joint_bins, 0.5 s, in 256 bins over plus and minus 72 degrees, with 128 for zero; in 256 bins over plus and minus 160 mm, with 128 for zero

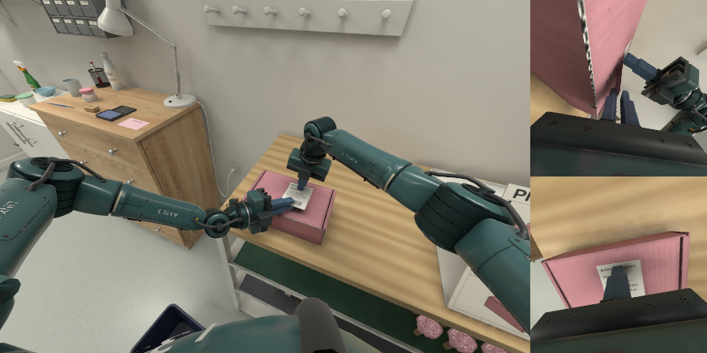R joints 74 1 -75 48 -112 81 56, 600 0 950, 11 11 -99, -20 -97 -13, 0. L joints 73 41 -116 101 -74 -28 -113, 511 31 960, 60 -78 -17, 23 -4 97, 8. Torso joints 471. Base. Head 12 41. Camera 111 16 1407, 74 15 -66, 20 -98 0

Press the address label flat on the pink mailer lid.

128 133 128 142 128 132 137 0 132 140 120 153 145 121 104 21 128 128 128 128 128 128
